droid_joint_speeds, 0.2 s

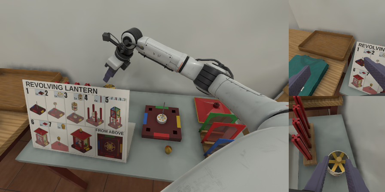R joints 69 31 -56 73 -113 70 -2, 686 -153 178, 47 34 -81, 58 -82 0, 38. L joints 35 68 12 132 -105 89 31, 470 333 411, 83 -17 -53, -18 -98 4, 128. Torso joints 298. Base. Head -30 44. Camera 141 -42 551, 62 -36 -69, -51 -86 0

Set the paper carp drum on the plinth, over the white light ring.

[-0.10, -0.03, -0.02, -0.19, 0.00, -0.18, -0.17, 0.70, 0.00, 0.00, 0.00, 0.00, 0.00, 0.00, 0.00, 0.00, 0.000, 0.000, 0.000, 0.00, 0.00, 0.00]
